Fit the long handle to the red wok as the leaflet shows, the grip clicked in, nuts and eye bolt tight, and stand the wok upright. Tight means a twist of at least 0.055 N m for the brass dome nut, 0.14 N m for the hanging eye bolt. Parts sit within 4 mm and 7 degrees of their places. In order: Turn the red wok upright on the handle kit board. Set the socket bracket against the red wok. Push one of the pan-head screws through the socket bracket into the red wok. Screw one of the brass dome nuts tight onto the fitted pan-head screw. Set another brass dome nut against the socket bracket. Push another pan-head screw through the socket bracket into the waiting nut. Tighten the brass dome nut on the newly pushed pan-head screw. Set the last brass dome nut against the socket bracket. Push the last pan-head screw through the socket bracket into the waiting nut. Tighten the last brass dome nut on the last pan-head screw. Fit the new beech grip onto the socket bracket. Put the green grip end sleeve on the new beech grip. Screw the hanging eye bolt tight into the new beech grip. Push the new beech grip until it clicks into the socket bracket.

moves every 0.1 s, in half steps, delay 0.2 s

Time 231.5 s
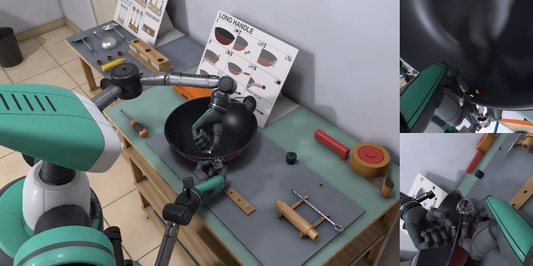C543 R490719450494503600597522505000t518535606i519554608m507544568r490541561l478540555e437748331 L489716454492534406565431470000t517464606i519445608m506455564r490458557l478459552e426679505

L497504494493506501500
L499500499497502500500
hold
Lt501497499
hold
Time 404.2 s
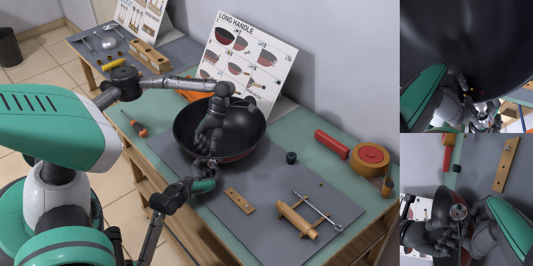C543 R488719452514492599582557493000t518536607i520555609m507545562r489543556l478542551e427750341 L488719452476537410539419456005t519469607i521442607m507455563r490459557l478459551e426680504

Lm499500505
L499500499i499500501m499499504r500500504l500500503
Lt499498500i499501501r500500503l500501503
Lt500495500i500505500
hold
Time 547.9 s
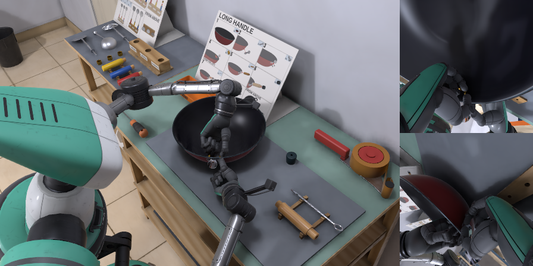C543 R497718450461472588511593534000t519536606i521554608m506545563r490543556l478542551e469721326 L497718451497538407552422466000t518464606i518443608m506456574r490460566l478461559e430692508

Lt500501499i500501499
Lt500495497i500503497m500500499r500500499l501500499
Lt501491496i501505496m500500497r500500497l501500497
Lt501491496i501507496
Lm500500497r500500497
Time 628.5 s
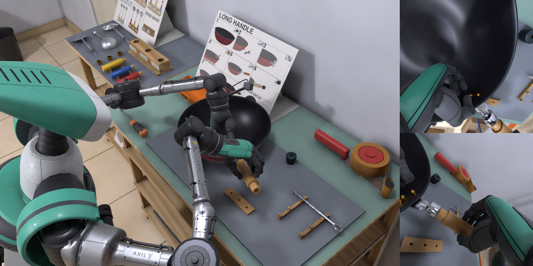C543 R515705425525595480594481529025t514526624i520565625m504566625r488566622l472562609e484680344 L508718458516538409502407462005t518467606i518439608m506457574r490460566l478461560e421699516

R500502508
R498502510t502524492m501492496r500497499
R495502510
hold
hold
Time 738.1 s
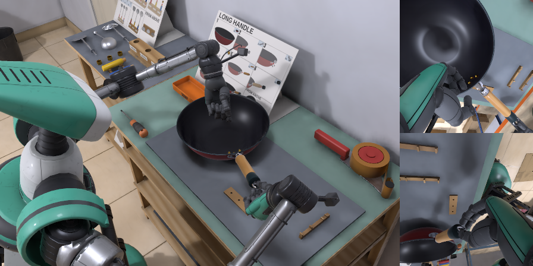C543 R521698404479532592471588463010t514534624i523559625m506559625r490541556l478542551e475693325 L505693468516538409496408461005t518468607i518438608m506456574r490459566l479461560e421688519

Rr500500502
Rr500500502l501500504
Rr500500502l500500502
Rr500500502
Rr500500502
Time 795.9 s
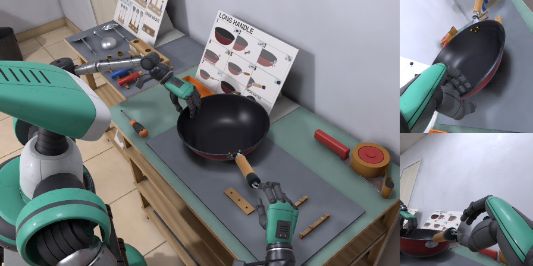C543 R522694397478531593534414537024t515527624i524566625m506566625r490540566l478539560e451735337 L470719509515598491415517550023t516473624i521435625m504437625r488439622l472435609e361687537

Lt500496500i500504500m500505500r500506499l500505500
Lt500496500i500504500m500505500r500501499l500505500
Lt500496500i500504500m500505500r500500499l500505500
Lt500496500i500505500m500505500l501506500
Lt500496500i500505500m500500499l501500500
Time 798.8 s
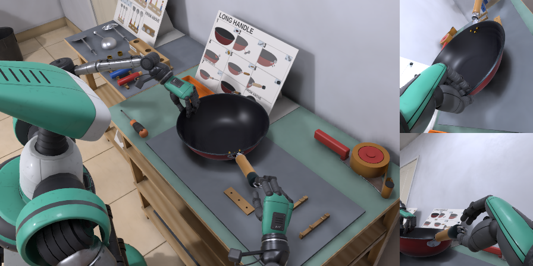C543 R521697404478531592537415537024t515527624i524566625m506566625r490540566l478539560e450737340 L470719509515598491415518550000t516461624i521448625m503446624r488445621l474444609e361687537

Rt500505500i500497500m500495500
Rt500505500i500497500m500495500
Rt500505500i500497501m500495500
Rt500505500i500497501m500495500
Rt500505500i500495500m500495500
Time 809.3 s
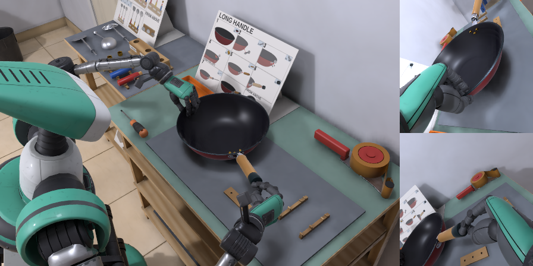C543 R521698407480530593598510518000t502552618i519535617m510558628r490543556l478541551e446717309 L470719508515598491416518551000t515461624i517448625m504446624r487444621l472446610e361686537

Rt512494503i504518507m496496495r500499503l501499503
Rt510478506i504527507m497507497r500498508l501498507
R503504497t512476506m499509497r500499505
Rt514479504i501514502m499509498
Rt511487502m498506499r500500502l500500502
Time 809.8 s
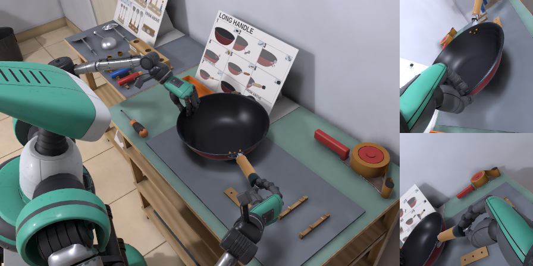C543 R521698407479530593598511519007t505538622i524557625m508562626r490541561l479540556e446716309 L470718508516598491416518551000t515461624i517448625m504446624r487444621l473446610e361686537

Rt503498500m498503499
Rt499503500m499499500r500500502
Rt497505500m500498501r500500502
Lm500501500l500504499
Rr500499501
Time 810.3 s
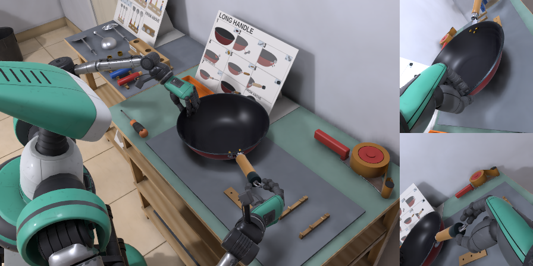C543 R521698407479531593598511519027t516525624i524566626m506568624r490541565l478539559e446716309 L470719509515598491415517550000t514461624i517448625m504446624r487444621l472446610e361687537

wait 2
R500498497
R505494482
R508488465502496493500
R507488469508486462500
R503492480516476430500
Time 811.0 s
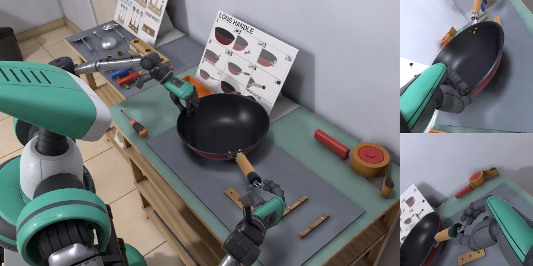C543 R522697404479531593598511519024t515527625i524566626m506567625r490540566l478539559e446716309 L470719509515598491415518550000t514461624i517448625m504446625r487444621l472446610e361686537

R502498490522470413500
R500500497524468406500
R500498497524466403500
R502494487524466397500
R502494484521472417500
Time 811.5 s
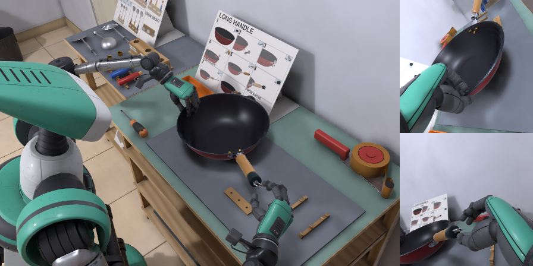C543 R522696400478531592574444537024t515527625i524566626m506567625r490540566l478539559e444732324 L470719509515598491415517550000t514461624i517448625m504446625r487444621l472446610e361686537

R500496492511486459500
hold
R500500500499500499500
hold
hold
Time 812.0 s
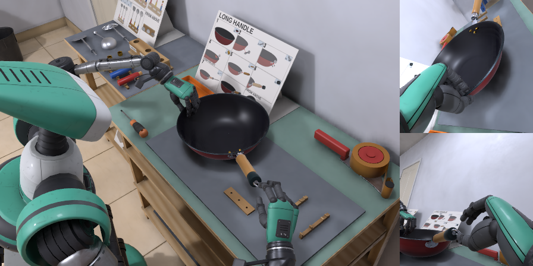C543 R523695398478531593534414537024t515527625i524566626m506567625r490540566l478539559e452735339 L470719509515598491415518550000t514461624i517448625m504446625r487444621l472446610e361686537

R495508521497504514500
R493514539495508524500
R492516541495506518500
R493510531
R495504518
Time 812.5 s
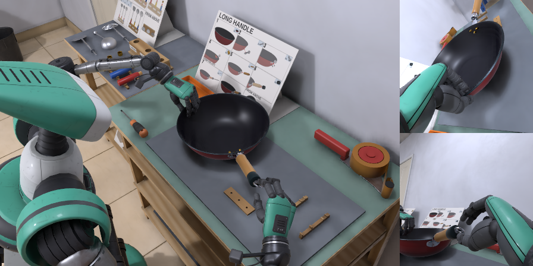C543 R522697403478531592544419538024t515527625i524566626m506567625r490540566l478539559e450737338 L470719509515598491415517550000t514461624i517448625m504446625r487444621l472446610e361686537

hold
R500500500
hold
Rt500504500i500496500m500497500
Rt500506500i500494500m500495500 Li502516493m500502499l499505498
Ri500493500m500495500
Rt500506500i499493500m500495500 Lt501473487i500514494r501502499l496504499
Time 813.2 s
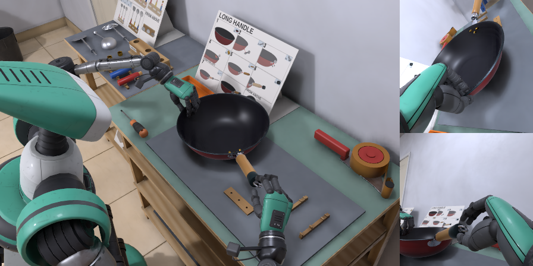C543 R521698406478531592545419538023t515528625i524566626m506566625r490540566l478539559e449738339 L470719509515598491415517550000t514461624i517448625m504446625r487444621l472446610e361686537

Rt500505500i499493500m500495500 Li495505498
Rt500506500i500493500m500495500
Rt500506500i500493500m500495500 Li498511496m500501500l496504499
Rt500506500i500498499m500495500 Li499513494l497505499
Rm500497500
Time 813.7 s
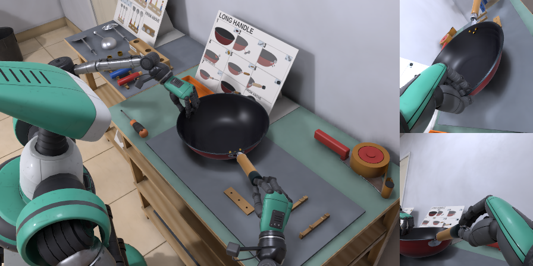C543 R521698406478531592545419538005t515537625i524556626m506558625r490540566l478539559e449738339 L470719509515598491416517551000t515461624i521448626m504447625r488446620l472446610e361686537

Rt502519492i497488495m500492495r500500499 Li499512495l498505499
Rt504534481i494479491m499484490r500500497l501500497 Li498511495
Rt505534480i494479490m499483489 Li498510496
Ri496487493m498481488r500500497
Rt509527483i496490494m499478486r500500497l501500498 Li498512495
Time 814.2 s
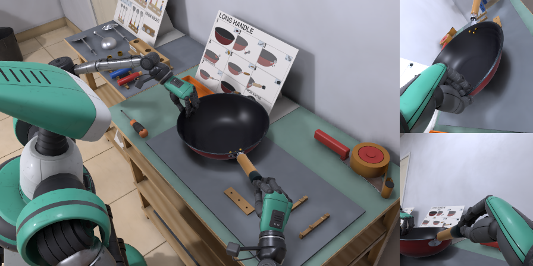C543 R521698406478532592545420538000t514547623i523546623m507556626r490540565l479539558e448738339 L470719509515598492416518551000t515462624i523448626m504447625r488446620l472447610e361686537

Rt510533476i496488493l501500498
R503494494500502503500t510534475i496486492r500500497l500500498
R503494494495510527500i496487492r500501497l500500498
R503496494489520552500m498477485l500500498
R502496493485524563500t509534475i495486492m498476485r500501498l500501498e474480426 Li498513495l499504498
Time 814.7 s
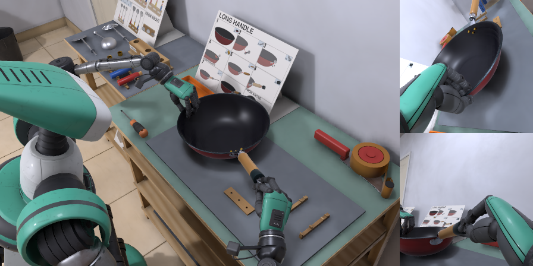C543 R521698407477532592546420539000t513552620i521541621m506556625r490540561l479540554e449738339 L470719509515598491416518551000t515461624i522447626m504446625r488446620l472447610e361687537

R503496494485522560500r500501498
R503494494493516539500l500501499
R503494494498508516500m498474484r500501499l500501499 Lt501474488i498514494l499506498
Rr500501499
Rt511535475l500501499
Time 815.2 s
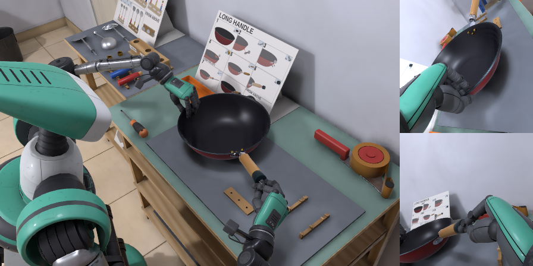C543 R521698407477532592581454536000t511552620i521540621m506557626r490541557l478541552e444733325 L470719508515598491416518551000t515460624i521447626m504446625r488445620l473446610e362687537

Rt508527483i496490494m498480489 Li500515494l500506498
Rt503510495i499496498m499492497
Rt500499500i500501500m499500500r500500501l500499501
Rt500499500m499501500 Li498513494l500506498
Rt501499500i500502500m500502500
Rt502499499i500503500m500503500
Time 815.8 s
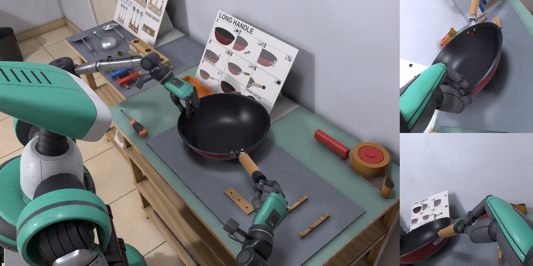C543 R521698407477532592582455536000t510550620i522540622m507557626r490542556l478542551e444733325 L470719508515598491416518551000t515461624i523447626m504446625r488446620l473447610e362687537

Rt502494500i502509501m500506500r500499501l501500501
Rt504485503i503518504m500513500r500500503
Rt504480504i502520503m499516499r500499504l501499505
Rt504483504i501516503m499515500
R501500499i500509501m499508499l500499503
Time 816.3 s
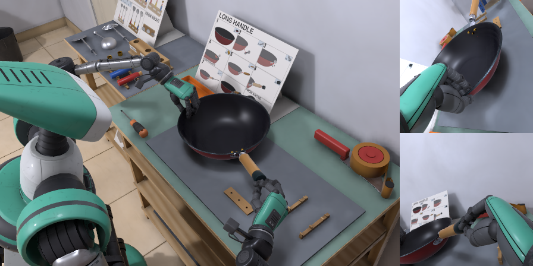C543 R521698407477532592582455536000t511544620i523549623m507562625r490541558l478541552e444733325 L470719508515598491416518551000t516461624i522447626m504446625r488445620l473447610e362687537

Rt501496501i500505501m500499500r500500502l500500502
Rt500498500m501493500l500500502
Rm501491501r500500502
Rt500499500r500500502l500500502
Rm500496500 Lt501474488m500502499l501506498
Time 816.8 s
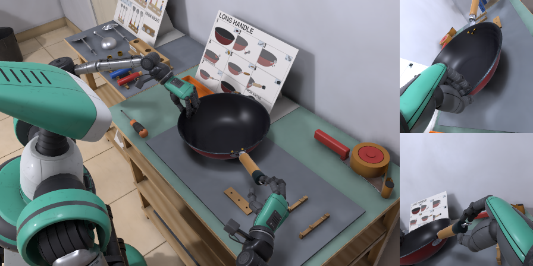C543 R522698406478531592582455535028t515527624i524566625m506573625r490541563l478540558e444733324 L470719509515598491416518551000t515461624i522447626m504446625r488446620l473447610e362687537

Rm499496499r500500502
hold
R500498497m499496499
R503494480
R507488466502498496500m500496499
R508488465505492473500m500495498
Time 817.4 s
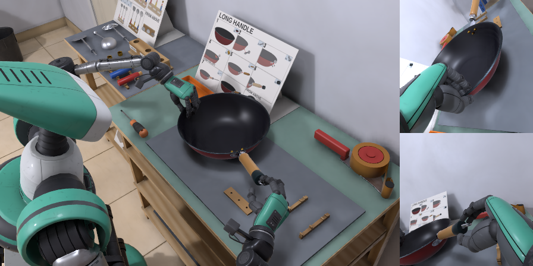C543 R522698406478531592582455535027t515527624i524567626m506569626r490541566l478540560e444733324 L470719509515598491416518551000t515461624i522447626m504446625r488445620l473447610e362687537

R505488473513484449500m500500499
R503492483516478438500m500502500
R502494487515478440500
R500496494510486461500
hold
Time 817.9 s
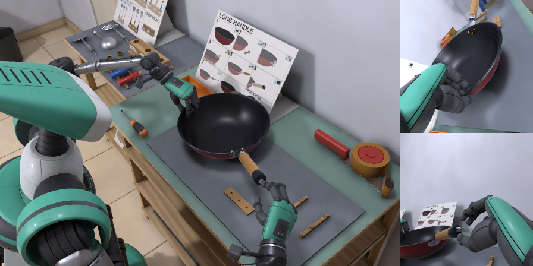C543 R523695398478531592556426538025t515526624i524567626m506566625r490541566l478540560e447735332 L470719509515598491416517551000t515461624i522447626m504446625r488446620l473447610e362687537

hold
hold
R500500500t517494500i497515500m498504501
Ri497516500
Ri497516500
Ri499509500
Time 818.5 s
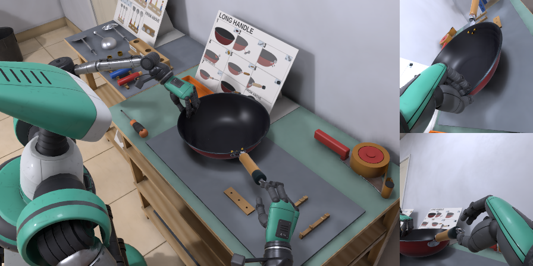C543 R523695398478531592545419538029t518525625i524570626m506568625r490541566l478540560e450736336 L470719509515598491416517551000t515461624i522447626m504446625r488446620l473447610e362687537

hold
hold
hold
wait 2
R508506529500494494500
R513514554502490493500
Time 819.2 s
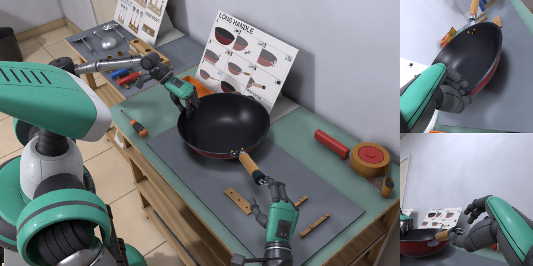C543 R523695398478531592545419538044t531520624i521587626m504571626r490541566l478540560e450736336 L470719509515598491416517551000t515461624i522447626m504446625r488446620l473447610e362687537

R507514554 Li498514494l502506498
R496510534
R495504515
R498500504
hold
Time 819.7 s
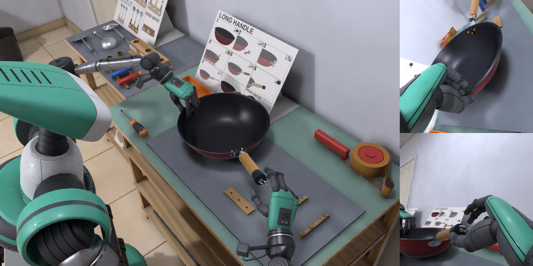C543 R524698408475531592541418539044t532520624i521587626m504571626r490541566l478540560e453736342 L470719509515598491416517551000t515461624i522447626m504446625r488446620l474448610e361687537

hold
R503500503
R504502504
hold
R500500503
hold
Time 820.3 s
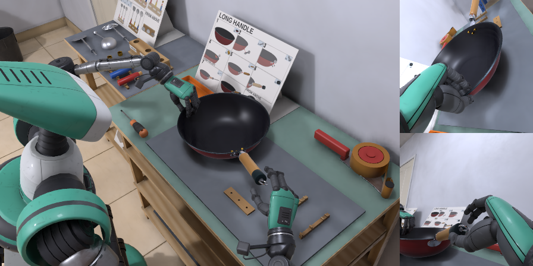C543 R525698408475531592541418539044t532520624i521587626m504571626r490541566l478540560e453736342 L470719509515598491415517551000t515461624i522447626m504446625r488446620l474448610e361687537

hold
Rt491506501m500493500
Rt491513501m500490500 Ll500505498
hold
hold
hold
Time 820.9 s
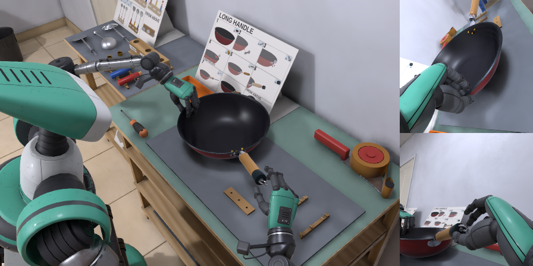C543 R525698409475531592541418539032t524528625i521587626m504563626r490541566l478540560e454736343 L470719509515598491416517551000t515461624i522447626m504446625r488446620l474448610e361687537

hold
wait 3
Rt500509498m501483490
hold
Rm500486491
Rt501507499m500483488
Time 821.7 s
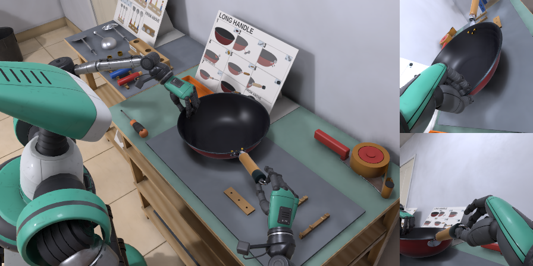C543 R525698409475531592541418539018t523537625i521587626m505554622r490541566l478540560e453736343 L470719509515598491416517551000t515461624i522447626m504446625r488446620l473448610e362687537

Rt501511497m502484488
Rt501516495m502484488
Rt501520492m501485487
Rt502522490
Rt502523490m499485487
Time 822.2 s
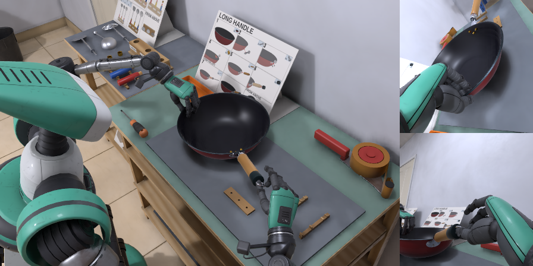C543 R525698409475531592541418539015t522538625i521587626m504547617r490541566l478540560e454736343 L470719509515598492416518551000t515461624i522447626m504446625r488446620l473447610e362687537

hold
hold
Rt500503499m499495497
Rt500501500m500498499
Rt500499500m501500500
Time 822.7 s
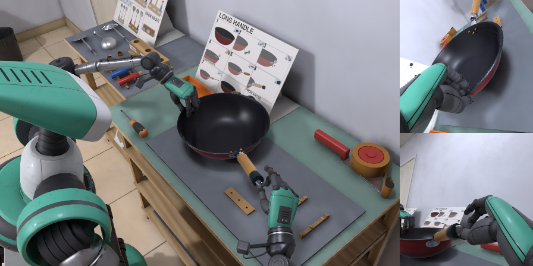C543 R525698409475531592541417539014t523539624i521587626m506549617r490541566l478540560e453736343 L470719509515598491416517551000t515461624i522447626m504446625r488446620l473447610e362687537

Ri500501500m501501500
Rt500499500i500503500m500501500
Rt500498500m500501500
Ri499500500
Ri500498500
Ri500496500m499501499
Ri500495500
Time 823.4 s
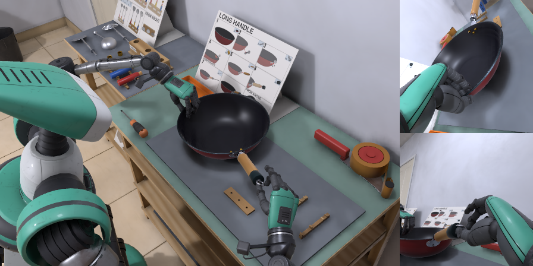C543 R525698409475531592541418539019t522536625i521589626m506551618r490541566l478540560e453736343 L470719509515598491416517551000t515461624i522448626m504446625r488446620l473447610e362687537

Ri500495500
Rt499497500i501496500m500505503
R500498500t496491500i502497500m501512506
R503494486t495490500m501513506
R508488471t495492500i502498500m501511504
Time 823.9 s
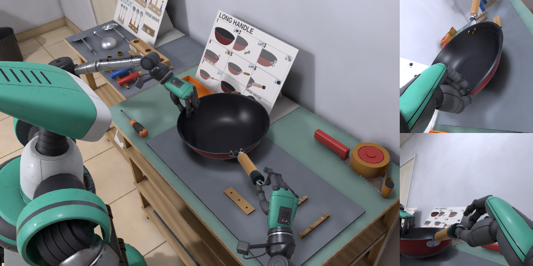C543 R525698409475531592541418539020t522534625i521582626m505555619r490541566l478540560e453736343 L470719509515598491416517551000t515461624i522448626m504446625r488446620l473447610e361687537

R511486459t496496500i501497500
R511486459i501496500m500503502
R508490473i500496500m500502501
Ri500496500
Ri500495500
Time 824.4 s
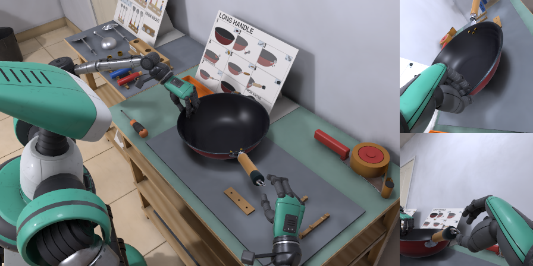C543 R527695400475531592541418539034t516525625i524578626m506568625r490541566l478540560e455734340 L470719509515598491416517551000t515461624i522448626m504446625r488446620l473447610e361687537

Ri500495500
Ri500495500
Ri500496500
Rt500499500i500499500
Rt499493501i499507501m499494497
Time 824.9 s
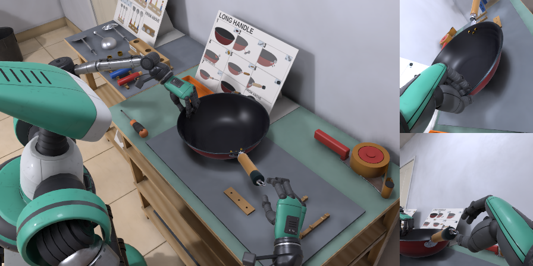C543 R527695400475531592541418539031t515525625i524571626m506569625r490541566l478540560e455733340 L470719509515598491416517551000t515461624i522448626m504446625r488446620l473447610e361687537

Rt499481502i496521502m499479481
Rt500471500i496530499m499477465
Rt500471497i494527496m500484461
Rt501481496i495515496m500496473
Ri496506498m501498485
Rm501499492
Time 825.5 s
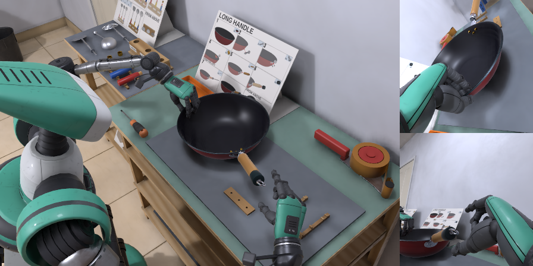C543 R527695400475531592541418539060t515497625i519599626m505545591r490541566l478540560e455733340 L470719509515598491416517551000t515461624i522448626m504446625r488446620l473447610e361687537

Rt500499500
hold
Rt500505501i500499500
R499500501t500512502i500494502
R497502506t500512501i500489501 Lt502474488i498513495m501502499l500506498
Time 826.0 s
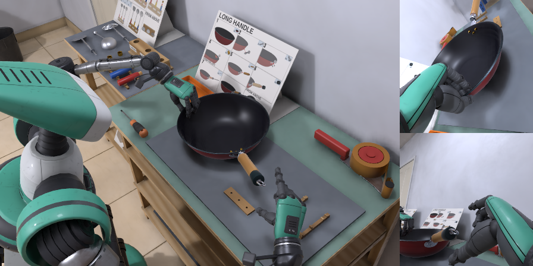C543 R527695400475531592541418539072t515488623i515605624m506544574r490541566l478540560e455733340 L470719509515598491416517551000t515461624i522448626m504446625r488446620l473447610e361687537

R494504508t500513500i500485501
R494504508t500510500i500488500
R495504510t500512500i500490500
R495502510t500514500i500488500
R495502510499500501500t500513500i500488500
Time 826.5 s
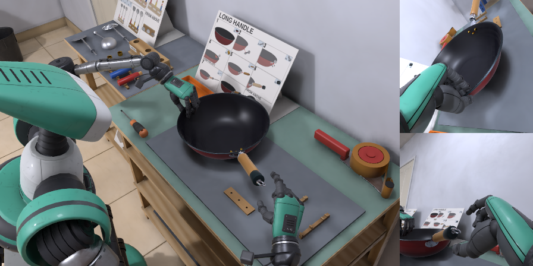C543 R526696401475531592541418539045t515506625i515588625m506544574r490541566l478540560e455734340 L470719509515598491416517551000t515461624i520448626m504446625r488446620l473447610e362687537

R494502508t500510500i500488500
R494504508t500509500i500488500
R495504510t500508500i500488500
R495504510t500510500i500494500
R495502510t500504500i500494500e495500494
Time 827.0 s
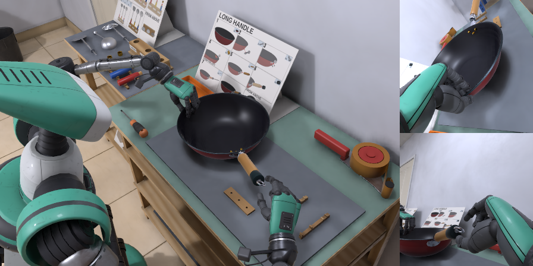C543 R525697404475531591542418540018t515523625i515570626m506543574r490541566l478540560e454735340 L470719509515598491416517551000t515461624i520448626m504446625r488446620l473447610e362687537

R496502507t500504500i500496500e495500494
Rt500506498i501492498
Rt500501500i500498500
Rt500501500
hold
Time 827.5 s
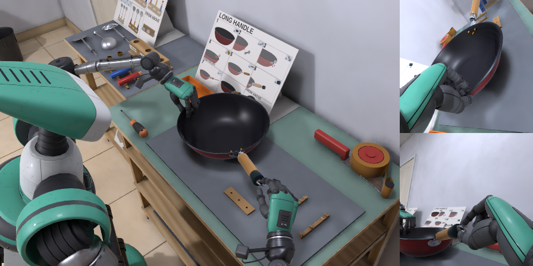C543 R524698405475531592542418540005t515532624i516561626m506543574r490541566l478540560e453735340 L470719509515598491416517551000t515461624i520448626m504446625r488446620l473447610e362687537

hold
hold
R501500501
R503502503
R501502504
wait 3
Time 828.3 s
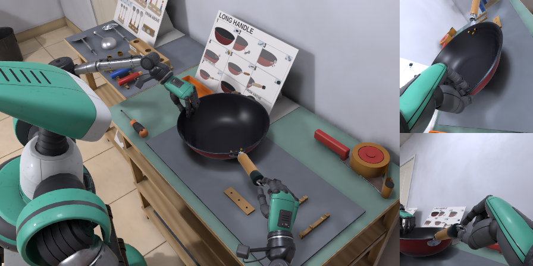C543 R524698406475531591542418540005t515532624i515561626m506543574r490541566l478540560e453735341 L470719509515598491416517551000t515461624i520448626m504446625r488446620l473447610e362687537

Rt500505500i501494500
hold
Rt500505500i501493500
Rt500505500i501494499
hold
Rt500505500i500498499
R500500500t501517493i503480492m500500499r500500499l501500499
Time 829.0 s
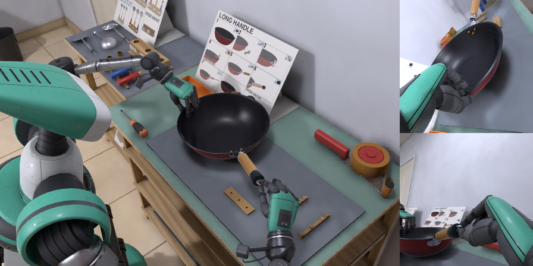C543 R524698406475531592542418540000t515538625i516555626m506543574r490541566l478540560e453735341 L470719509515598491416517551000t515461624i520448626m504446625r488446620l473447610e362687537

Rt504534481i507463479m500500497r500500497l501500497
Rt507545468i511453464
Rt507543470m500500497r500500497
Rt506542471i510456466m500500497r500500497l500500498
Rt506538473i510458468m500500497l500500498
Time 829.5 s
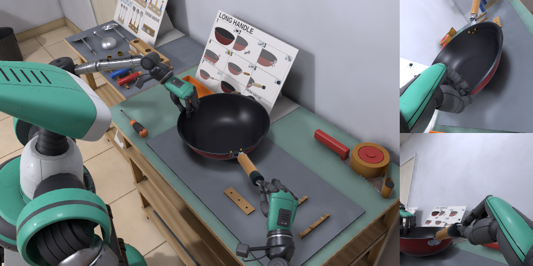C543 R524699407474532591542419540000t517545622i517549624m506544571r490541563l479540557e453735341 L470719508515598491416518551000t515461624i520447626m504446625r488445620l473447610e362687537

R505494490500502500500m500500497r499500497l500500498 Lt503475489m500502500
Rm500500497r499500497l500501498
Rm500500497l500501498
Rm500500497r500501498l500501498
hold
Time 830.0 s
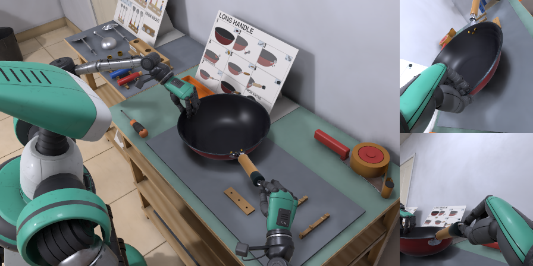C543 R524699407475532591542419540000t516546622i517549624m507544567r490541559l478540554e453736341 L470719508515598491416518551000t516460624i520447626m504446626r488445620l473447610e362687537

R503494492m500501498r500501498l500501498
R502496493
R500496494497504511500
R500496494492512532500m500501499r500502499
R502496496489516546500
R503496494487518551500
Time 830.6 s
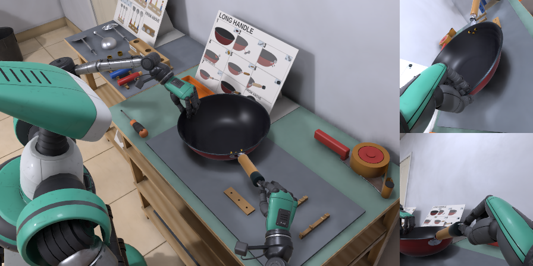C543 R524699407475532591548422540000t516546622i517549624m507545563r490542556l478542551e452736340 L470719508515598491416518551000t516461624i520447626m504446626r488445620l473447610e362687537

R503494494484518550500
R502494493486518549500
R502494493490514536500
R502496493495508518500
Rt512537474i509461470
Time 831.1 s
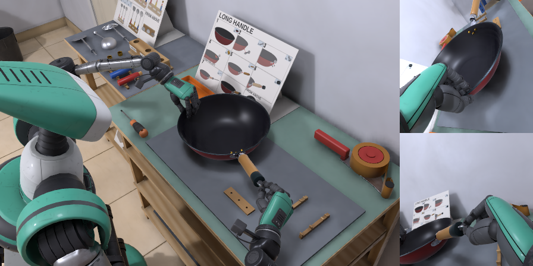C543 R524699407475531592582457538000t512547621i518547624m506545563r490543556l478542551e447733327 L470719508515598491416518551000t516460624i520447626m504446626r488445620l473447610e362687537

hold
hold
R503494494497504514500t513537473
R503494494492510527500
R503496494489512532500
